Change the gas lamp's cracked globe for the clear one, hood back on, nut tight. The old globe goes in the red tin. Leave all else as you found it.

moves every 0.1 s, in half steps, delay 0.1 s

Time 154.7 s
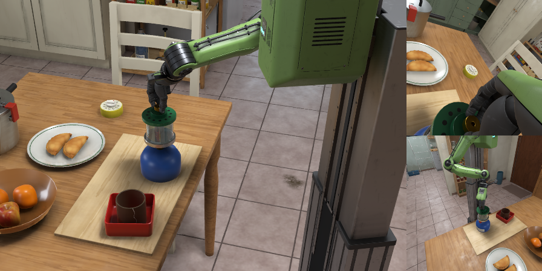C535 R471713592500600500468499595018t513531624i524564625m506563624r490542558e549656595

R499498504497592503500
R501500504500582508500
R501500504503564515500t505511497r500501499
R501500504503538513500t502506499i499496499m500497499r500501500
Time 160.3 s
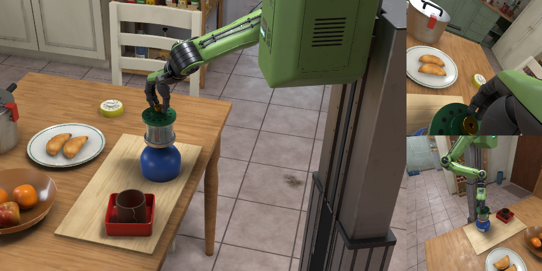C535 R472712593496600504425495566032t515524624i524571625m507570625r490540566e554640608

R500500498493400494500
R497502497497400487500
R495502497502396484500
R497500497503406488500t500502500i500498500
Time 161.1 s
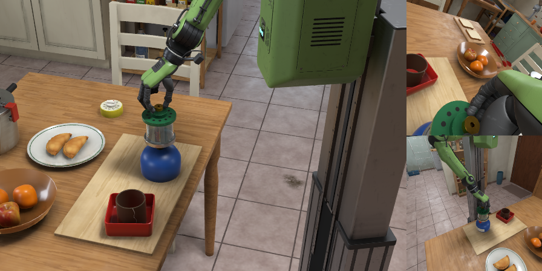C535 R471713593503600502409504459023t515528624i524566625m506567625r490540566e530604621

Ri500499500m500496500
R499502498500514498500t500503499i500498499m500499499r500500499
R499502498502532499500t501511497i499495498m500497498r500500497
R500500498502554500500t501515496i499493498m500496498
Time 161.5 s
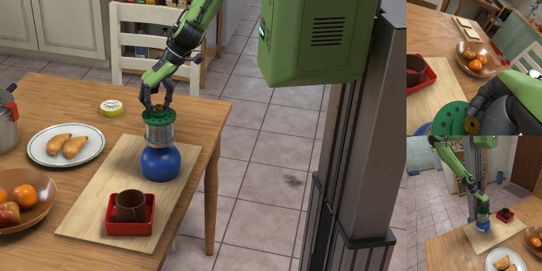C535 R471713592504600502405505470021t515528624i524564625m506564624r490540565e531605621

R502498500501574506500r500500497
R502498500497586512500r500500497
R502498500497590514500i499493498m499496499
R502500500499588512500t502512497r500500497
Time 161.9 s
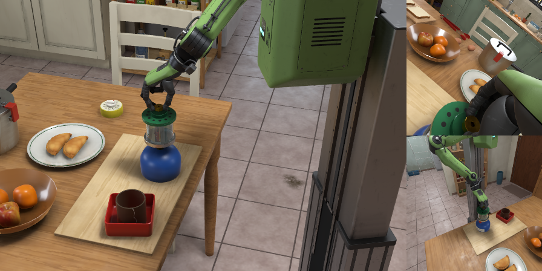C535 R472713593498600499404498529018t515530624i524564625m506564624r490540561e546620618

R500500500505580505500m500495499r500500497
R496500499505580497500
R496500501501584494500i498492498r500501497
R496498501498588493500
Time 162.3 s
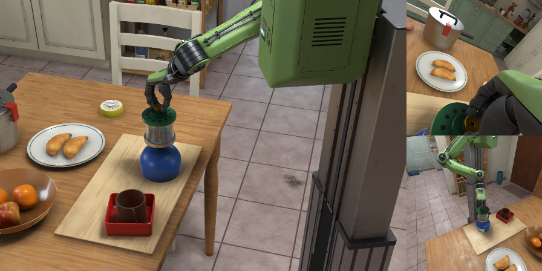C535 R472713592498600503438496579018t514530624i524564625m506563625r490540558e554647603

R497500503495590497500
R499500504494592501500t504512497i499493498r500501499
R501498504497592503500
R501500504500582508500
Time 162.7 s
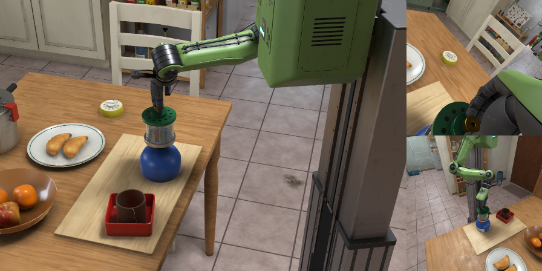C535 R471713592498600499501501600018t514530624i524563625m506563625r490542556e543662589

R501500504503562515500m499495498r500501499
R501500504503540513500t502506499i499496499m500497499r500501500
R501500504t499500500i499500500m501500500r500499500
R499500504501492496500t500499500i500502500m501502500r500499501
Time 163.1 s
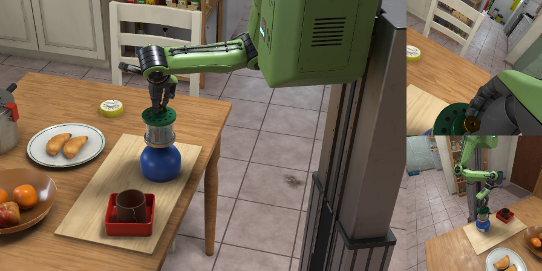C535 R471713592491600502533501595019t514530624i524564625m506564624r490543556e539665585

R497500503499466487500t500498500i500503500m500503500
R497500503499438485500t501497500i500504500m500504500
R499500504502412490500t500496500i500504500m500504500
R502500500505398495500
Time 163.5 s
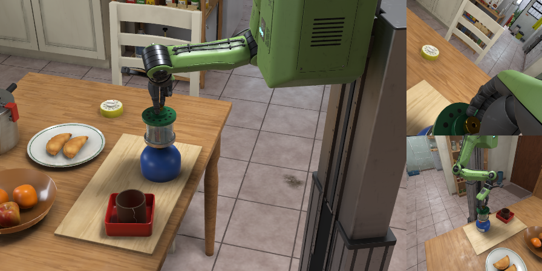C535 R471713593499600500491500600027t514526624i524568625m507568625r490542557e545660591

R504500499509394498500
R504500499507396504500t500499500r500499503
R502500500502400509500t501499500i500501500r500499505
R502500500497402503500r500499506
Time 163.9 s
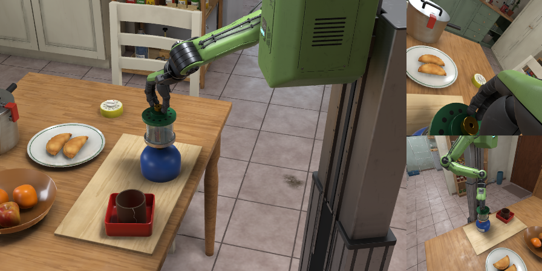C535 R471713593496600503425495566030t514524624i524570625m507570625r490541559e554640608

R500500500495400495500m500501500r500499506
R499502498497398487500
R497502497502396484500r500500503
R497500497503406488500t500502500i500499500m499500500
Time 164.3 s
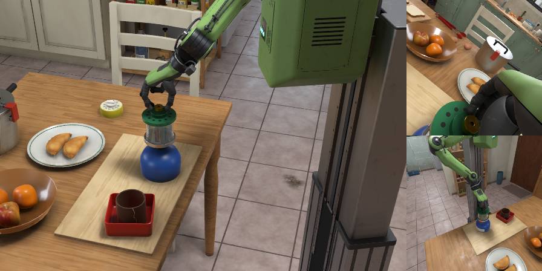C535 R472713593502600502400502496031t515524624i524570625m507570625r490540565e537611621

R499498498499426498500t501507499i500497500m499497500r500501499
R502498500496452501500t500504500i500495500m500496500r500500501
Rt500503500
Rt500497501i500495500m500496501r500500501
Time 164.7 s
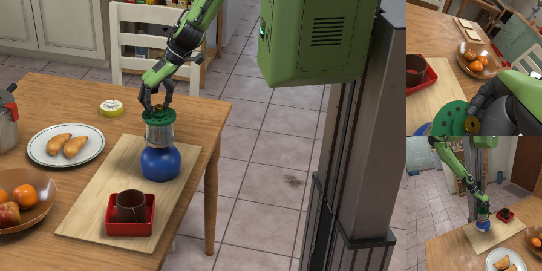C535 R472713593503600502409503459023t515528624i524566625m506567625r490540566e530605621

Ri499500500m500496501
R497502497500514498500t500499500i500499500m500501500
R499502498502532499500t500506499i499497499m500499499r500500499
R502500500502554500500t501513497i500494499m500496498r500500497
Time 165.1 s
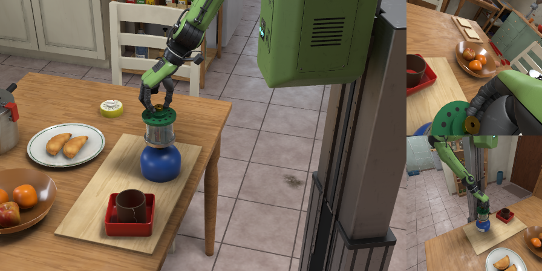C535 R471713592504600502405504469023t515527624i524565625m506566625r490540566e531606621

R504498501501574506500t501515496i499493498m500494498
R504498501497586512500i499493498r500500497
R502498499495590513500i499492498m499495498r500500497
R502498500499586512500t502510498m499496499
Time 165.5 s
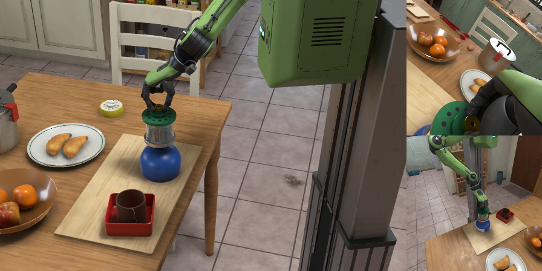C535 R472713593498600499404498529018t515531624i524564625m506564625r490541562e546620618

R498498500505580505500t501507498i499493498m500497499r500500497
R496500499507580498500r500500497
R496500499501584494500t501508498i498494498
R498498501498588493500t502510498m500497499r500501497
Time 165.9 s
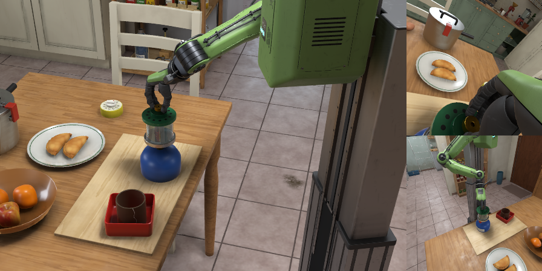C535 R472713592498600502438497579018t514530624i524563625m506564625r490541559e554647602

R497498503495590497500t504511497i498493498m500496498
R499498504496592501500t504513497m500495498
R501498504497592503500r500501499
R501498504500582508500i499492498
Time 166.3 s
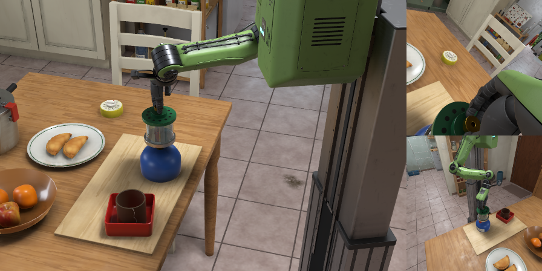C535 R471713592498600499501501600018t514530624i523564625m506564624r490542556e543662589

R503500505503564513500r500502499
R503500505503540513500t502506499i499496499m500497500r500501500
R503498505502516507500t500500499i499500500m500499500r500499500
Rt500499500i500502500m500502500
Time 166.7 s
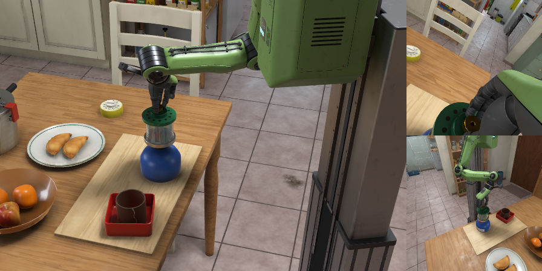C535 R471713592491600502532501595019t514529624i523564626m506564625r490543556e539664585

Rt500498500i500503500m500503500
R500500502t500497500i500504500m500505500
Ri500504500
Rt501497500
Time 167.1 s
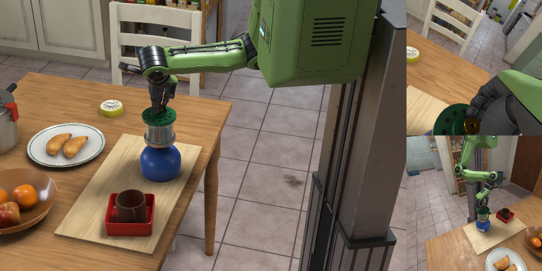C535 R471713593491600502532501595027t514526624i523568626m506568625r490542556e539664586

Ri500502500m500501500r500499504
R500500500499488496500m500501500r500499505
R498500500497466487500r500498506
R498500500497440485500m500501500r500499506
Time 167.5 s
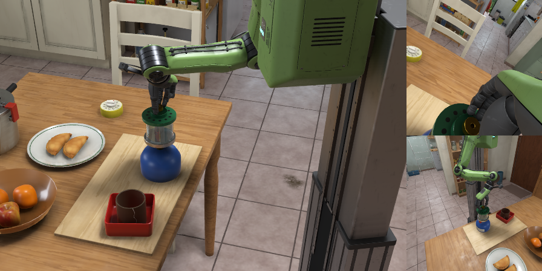C535 R471713593495600501521501598031t514524624i523570626m506569625r490540561e540664587

R498500500500414490500r500500505
R500500500505400495500
R502498499508394500500
R503500497507396504500
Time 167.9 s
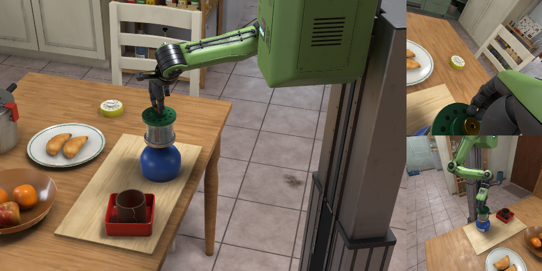C535 R471713593500600502454498589031t514524624i523570626m506570625r490540566e551653598

R502500499502400507500
R502500500497404505500
R500500500495404497500
R497502497497400489500
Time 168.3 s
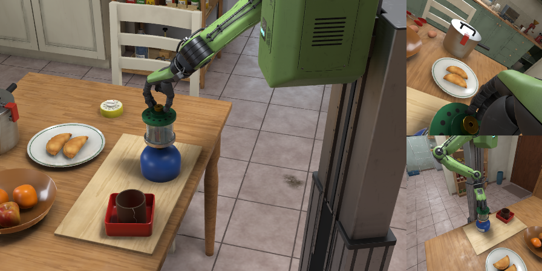C535 R472713593497600501406497535031t515524624i523570626m506570625r490540566e548624617

R495502497501396486500
R497500497502406490500t501503499i500498499
R499500498500426498500t501507499i500496499m500498500r500500499
R500498498500452502500t500504500i500495500m500496500r500500501
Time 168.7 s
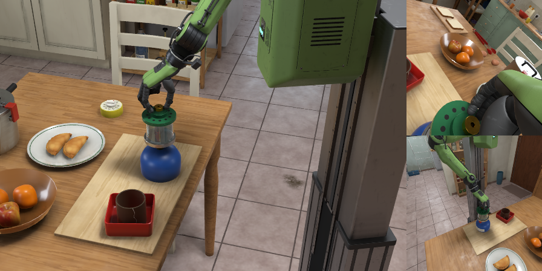C535 R471713592502600502405503468027t515526624i523568625m506570625r490540566e533607621

R502498500500478502500
R500498500498496500500t500496501i500497501m500496501r500500501
Ri500497500m500496500
R499502498500516500500t500503499i500498499m500500499r500500499
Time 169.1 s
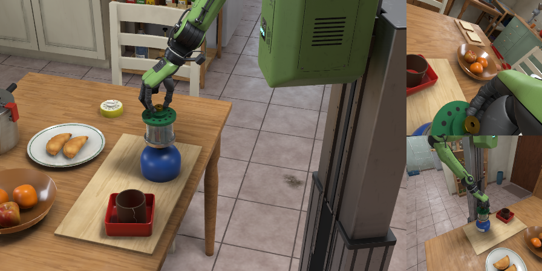C535 R471713593502600502409502459024t515525625i523565626m506565625r490540566e531606621

R500502500500538498500t501510498i500497499m500499499r500500497
R502500500500564500500t501514496i499496498m500498498
R502498500497588505500t501507498i500497499m500499499r500500497
R504498501495600511500t501506499i499495499m500498500r500500497
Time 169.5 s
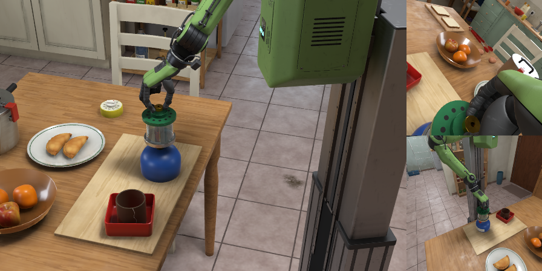C535 R471713593501600500400501503019t515530623i524564625m506564624r490540563e539612621

R502498500499600512500t501507499i499494499r500500497
R500498498504598507500t501508498m500497499r500500497
R499500498506596499500t502509498i499493498m500497499r500500497
R496500499502598492500t502510498
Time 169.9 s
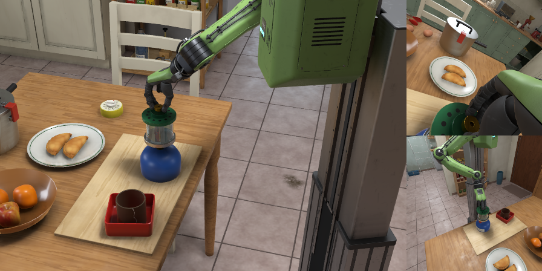C535 R472713592496600502427495569019t514530624i524564625m506564624r490540560e554641607

R496498501496602493500t502511498i499492498m500496499r500501497
R497498503492604498500t503512497i498491497m500495498
R499500504495606503500
R501500504499594506500t504512496m499494498r500501499
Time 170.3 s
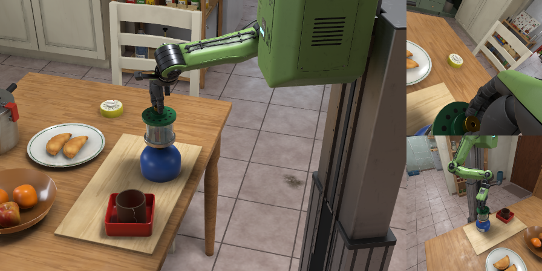C535 R471713592498600499495501600018t513530624i524563625m506563624r490541557e544661590

R501498502503574513500
R503498503503548513500t502506499i499496499m500497499
Rt499500500i500499500m501500500r500499500
R499500504500492498500t499498500i500501500m501502500
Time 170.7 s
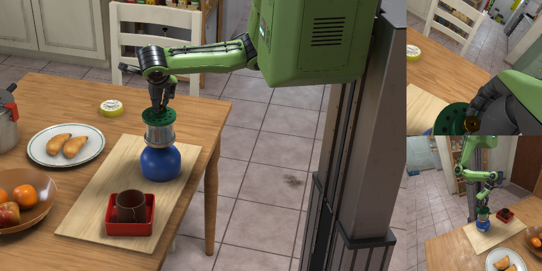C535 R471713592491600502532501595019t514530624i524564625m506564624r490542556e539665585

R497500503499466487500t500497500i500502500m500503500
R497498503499438485500t500496500i500504500m500504500
R499500504502414490500t501496500i500505500m500505500r500500503
R501500502505400495500t501496500m500504501r500499505
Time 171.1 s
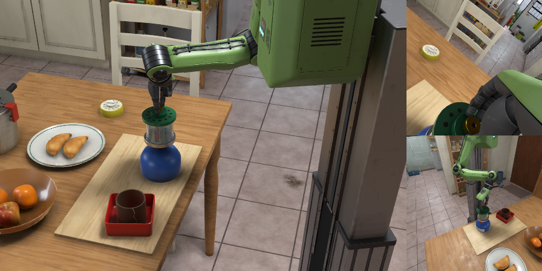C535 R471713592499600500491500600028t514526624i524568626m506568624r490541557e545660591

R504500499506394499500m500502501r500499506
R504500499507396504500r500499506
R502500500502400507500r500500505
R500500500497402503500
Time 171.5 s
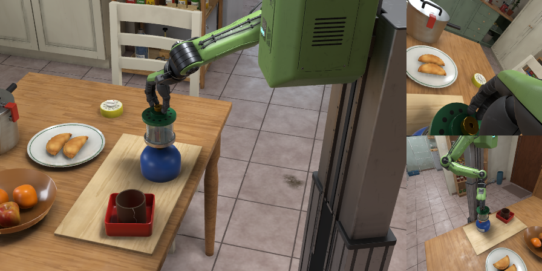C535 R471713593496600504425495566032t514523624i524570625m506571625r490540564e554640608

R500502500495402497500t501500500
R498504500497400489500
R496502499501398486500
R497500497504406491500t500501500i500499500m500499500
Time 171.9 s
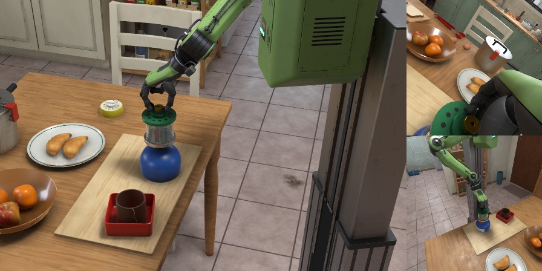C535 R471713593501600501400501497032t515523624i524570625m506570625r490540566e539612621

R499500498500424498500t500506499i500496499m500497499r500500499
R502498499498450501500t500504500i500495500m500495500r500500501
Rt500503500i500495500
Rt500502501i500502501m500496501r500500501
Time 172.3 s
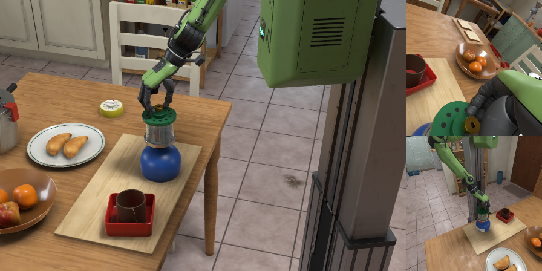C535 R471713592501600502409502459024t515527624i524566625m506566625r490540566e532606621

R500500500t500503500i500503500m500497500
R498500500500516500500t500503500m500497500
R498500500500538498500i500496499m500498499r500500499
R500500500500564500500t500506498i499493499m500497498r500500497
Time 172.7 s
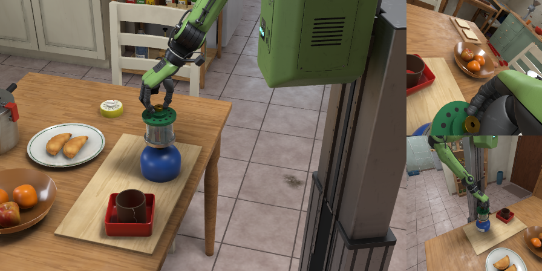C535 R471713593502600502404502472022t515528624i524568625m506564626r490540566e533607621

R502500500497588505500t501508498i499493499m500496498
R504498499495600511500t501506498i500496499m500498499r500500497
R504496499499600512500t503508498m500498499r500500497
R501498496504598507500t503509498i499496499m500498499r500500497
